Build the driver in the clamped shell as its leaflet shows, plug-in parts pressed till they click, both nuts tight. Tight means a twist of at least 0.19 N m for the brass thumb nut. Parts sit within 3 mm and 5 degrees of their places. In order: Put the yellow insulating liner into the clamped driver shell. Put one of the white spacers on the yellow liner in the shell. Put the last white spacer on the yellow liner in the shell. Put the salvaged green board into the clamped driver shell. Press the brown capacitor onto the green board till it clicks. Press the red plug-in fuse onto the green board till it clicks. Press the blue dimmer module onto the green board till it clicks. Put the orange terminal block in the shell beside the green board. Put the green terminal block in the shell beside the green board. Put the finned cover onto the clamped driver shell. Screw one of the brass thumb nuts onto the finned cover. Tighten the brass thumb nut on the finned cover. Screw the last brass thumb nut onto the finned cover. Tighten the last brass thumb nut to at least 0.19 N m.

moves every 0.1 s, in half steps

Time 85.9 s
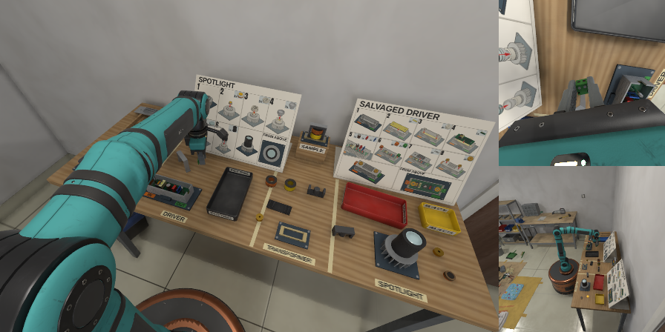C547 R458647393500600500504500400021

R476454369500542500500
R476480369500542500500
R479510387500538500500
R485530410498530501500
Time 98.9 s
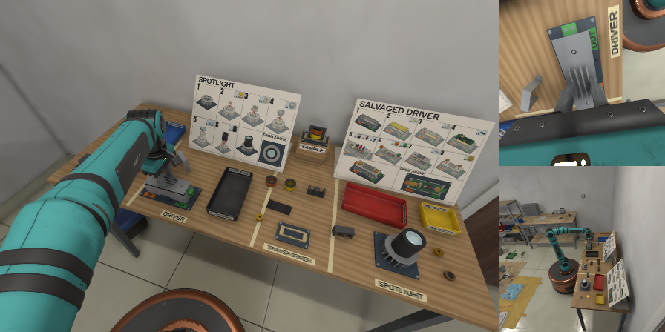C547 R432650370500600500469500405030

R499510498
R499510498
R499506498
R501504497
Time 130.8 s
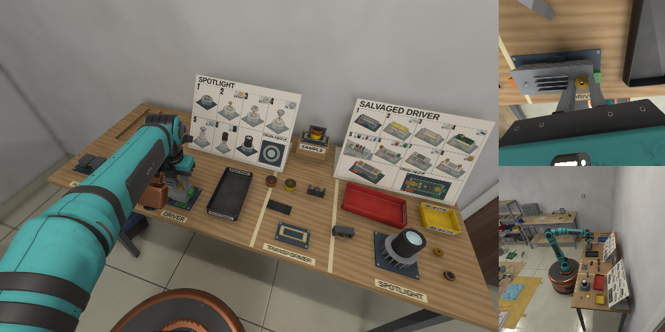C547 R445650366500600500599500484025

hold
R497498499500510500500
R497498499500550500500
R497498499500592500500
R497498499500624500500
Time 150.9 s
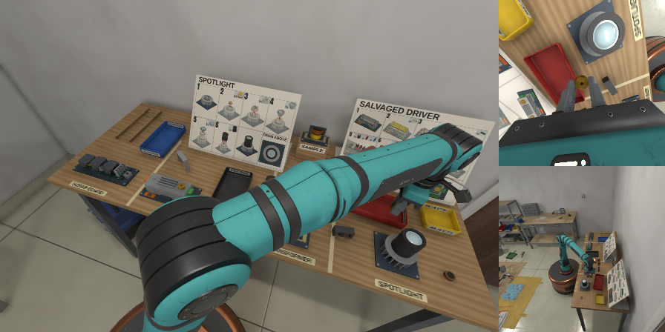C547 R602634338501600500451500413025

R322494536501444502500
R321498532501444502500
R321502532501444502500
R319500533501444502500
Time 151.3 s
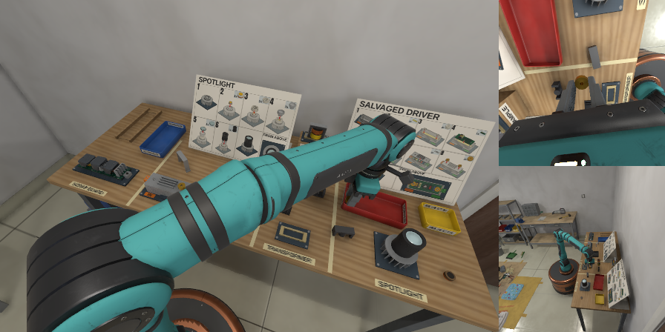C547 R571634344501600500484500401025

R320498534501444502500
R322496534501444502500
R322494536501442502500
R322492536501442502500
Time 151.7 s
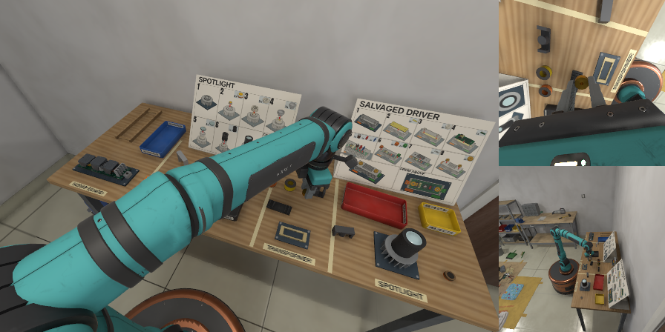C547 R540633350501600500518500402025

R323490538501442502500
R322490536501444502500
R322492536501444502500
R322492536501444502500
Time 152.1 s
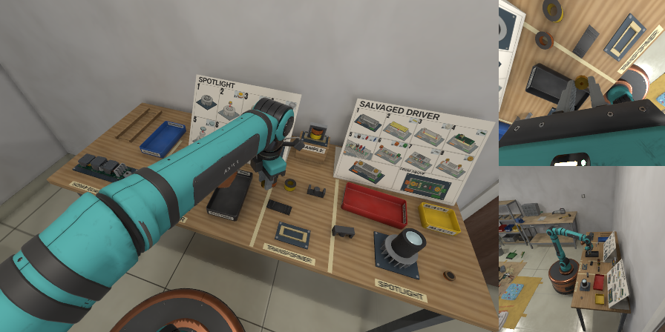C547 R510632356501600500550499414025

R322492536501442502500
R322494536501444502500
R322496536499444503500
R322498536499444503500
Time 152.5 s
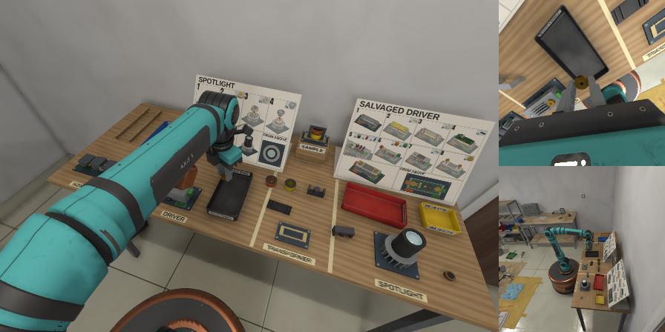C547 R479631362501600500576499435025

R322500536501444504500
R322506536501444504500
R324510535501444504500
R326520534501446502500
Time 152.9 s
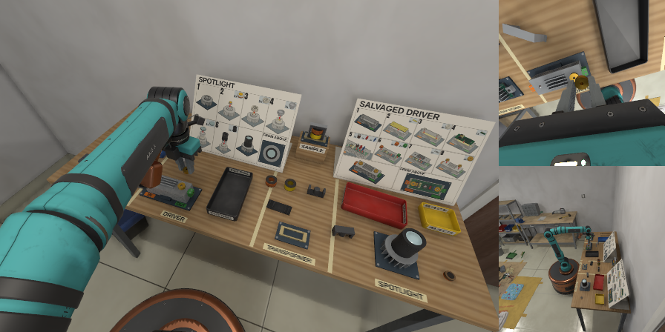C547 R448632368501600500593499464025

R334528534501448502500
R360544528499456503500
R389554522499466503500
R431560514499478503500
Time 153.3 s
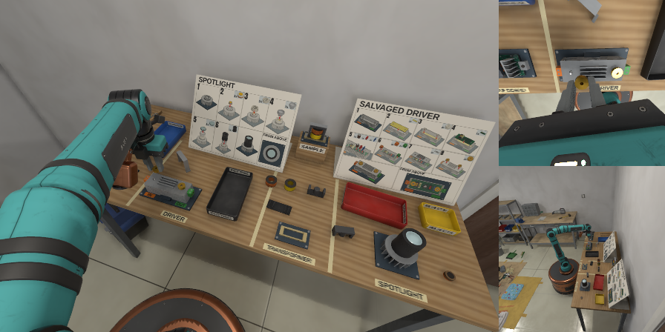C547 R423639374501600500600499492025

R462556506501488502500
R488538502
hold
R499502498
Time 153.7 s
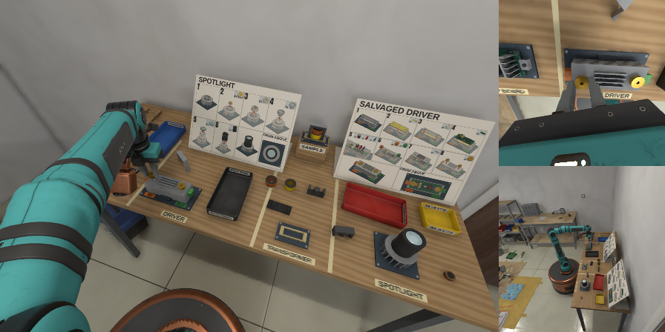C547 R418647375500600500600500497025

R499498498
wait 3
R501498497
R503498497
hold
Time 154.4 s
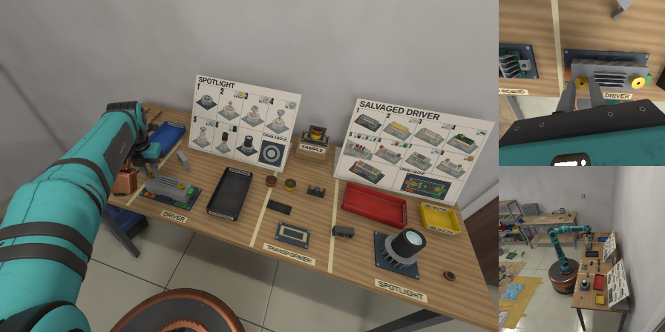C547 R418647375500600500600500497025

hold
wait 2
R501500496
R501502496
R501504496
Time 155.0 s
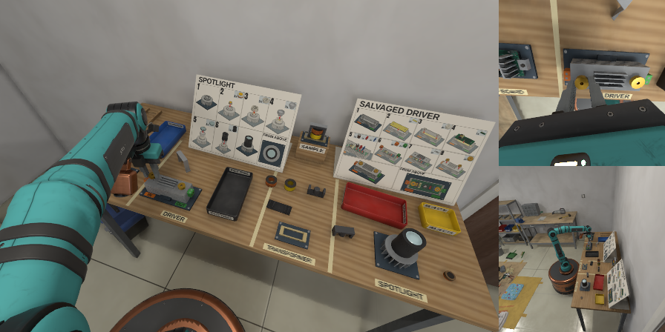C547 R418647374500600500600500497025

R501506497
R501506497
R499508498
R499506498
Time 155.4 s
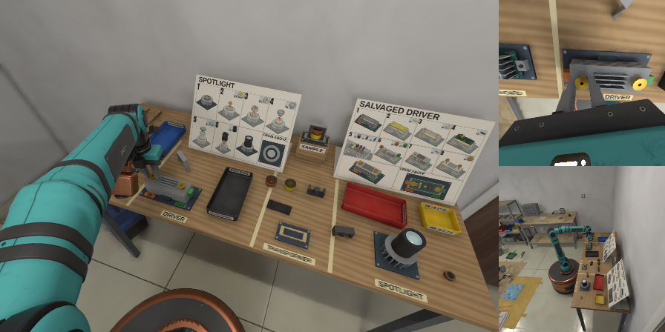C547 R418649374500600500600500497025

R499506498
hold
hold
R499500498500546500500
R499500498500592500500
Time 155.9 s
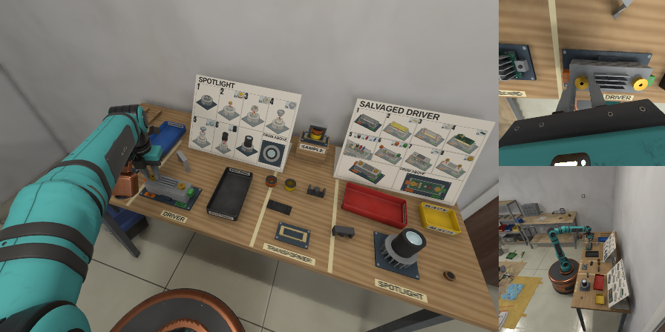C547 R418649374500600500600500492025

R499500498502630499500
R499500498502636499500
R499500498502638499500
R499500498501638502500
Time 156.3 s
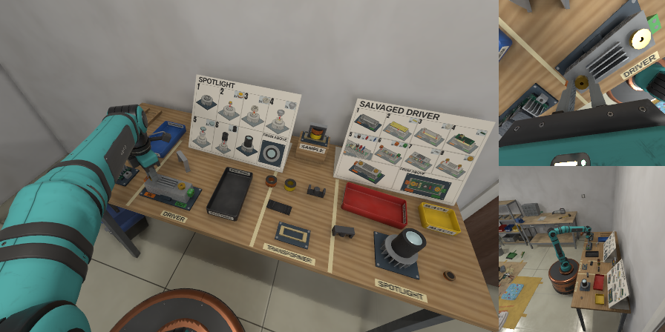C547 R418649374501600500564499423025

R499498498501638502500
R501498497501638502500
R501498497502638499500
R501498497502636499500
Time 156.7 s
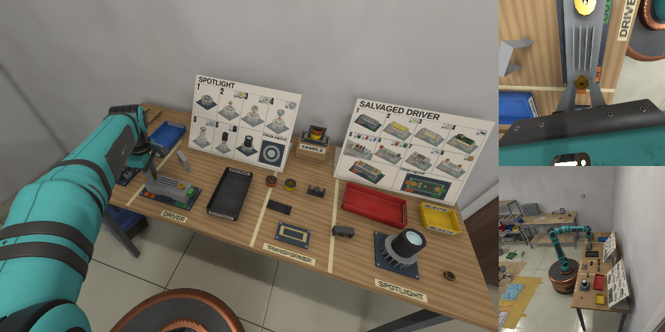C547 R418649375500600500485500401025

R501498497502636499500
R501498497502636499500
R501498497502636499500
R501498497500636500500
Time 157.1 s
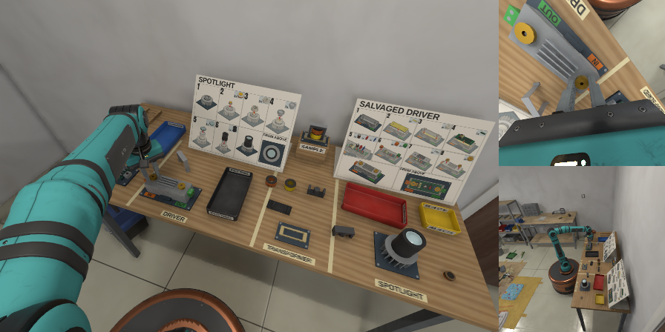C547 R418649375500600500417500445025

R501498497500636500500
R501498496500636500500
R501498496499636498500
R501498496499636498500
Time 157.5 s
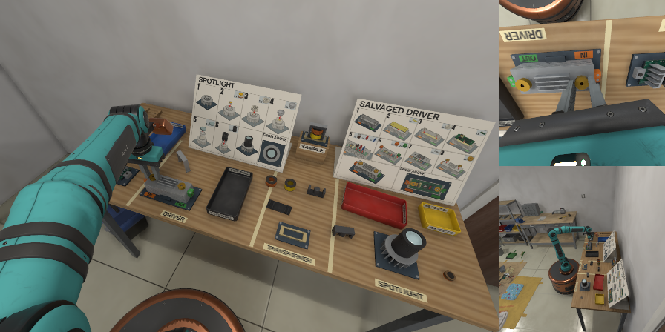C547 R418649375500600500403500525025

R501498496499638498500
R501498496500638500500
R501498496500636500500
R499498496500636500500
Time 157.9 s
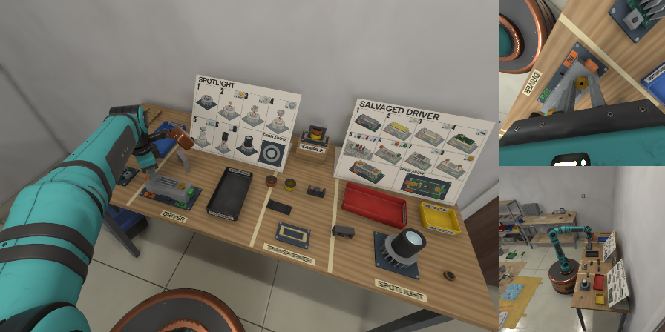C547 R419649375500600501454499589025

R499498496498636501500
R499498496498636501500
R499498496498636501500
R499498496500636500500
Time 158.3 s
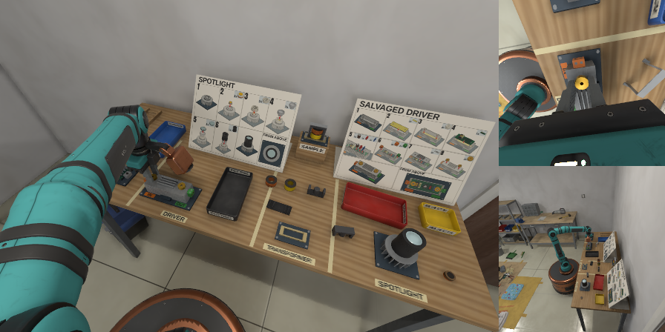C547 R419650375500600501535499594025

R499498496500636500500
R499498498500628500500
R499498498499590503500
R499498498501546502510
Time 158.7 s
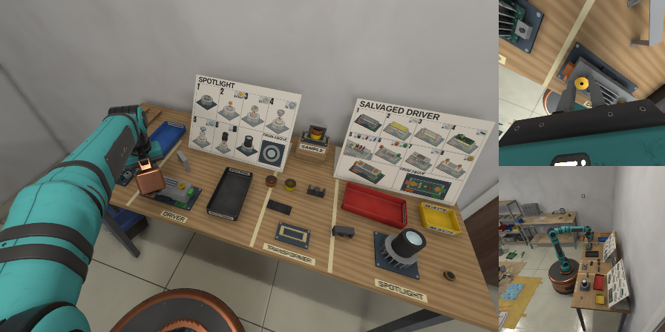C547 R419650374501600500590499544025

R499498498501512502505
R499498498500492500500
R499498498500454500500
R499498498500412500500
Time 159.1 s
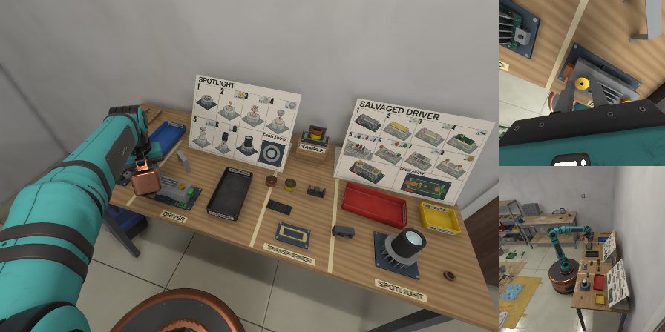C547 R418650375500600500589500545030

R501498497500380500500
R501498497500368500500
R501498497500368500500
R499496498502368499500
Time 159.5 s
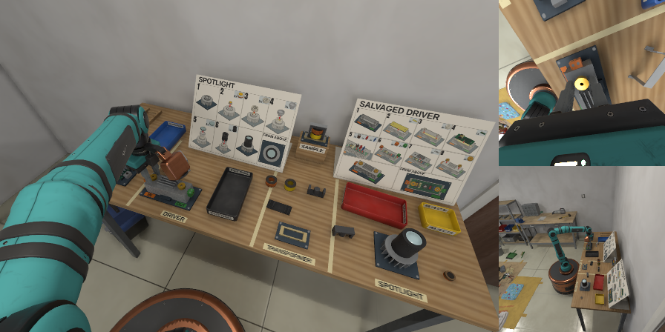C547 R418650375500600500534501594030

R499496498502368499500
R499496498502368499500
R501498497500368500500
R501498497500368500500
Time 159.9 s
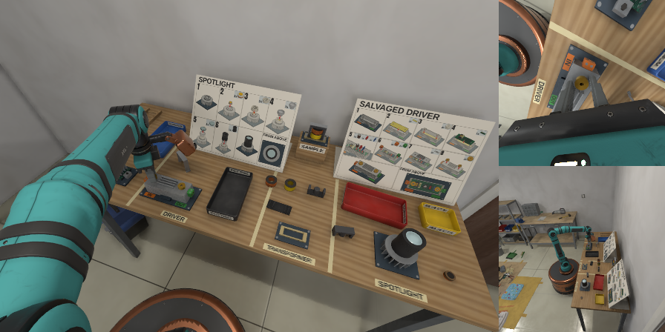C547 R418650375500600500455500589030

R501498496502368499500
R499498496502370499500
R499498496503370501500
R501498497501368502500
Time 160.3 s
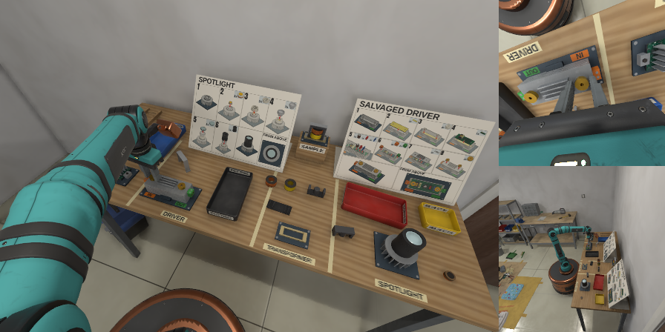C547 R418650374501600500405501530030

R501498497501368502500
R501496497500368500500
R499496498500370500500
R499496498500368500500
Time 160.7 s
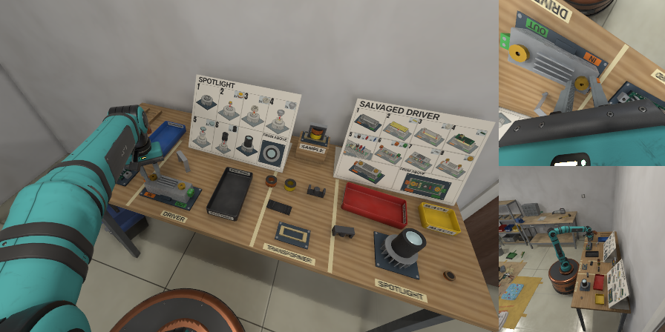C547 R418650374500600500413500451030

R501498497500368500500
R501498497500368500500
R501498497500370500500
R499498498498370501500
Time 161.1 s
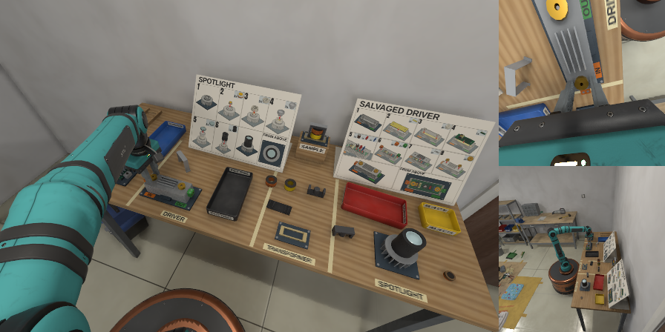C547 R418650374501600500475501403030

R499498498498368501500
R499498498498368501500
R501498497500368500500
R501498497500370500500
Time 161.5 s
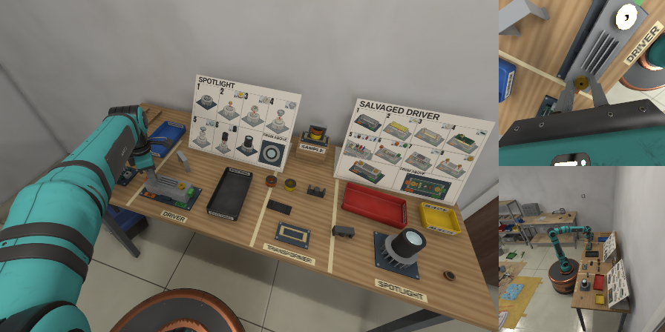C547 R418650374500600500552500415030

R501498497500368500500
R499496498500368500500
R499496498499368498500
R499496498499398498500
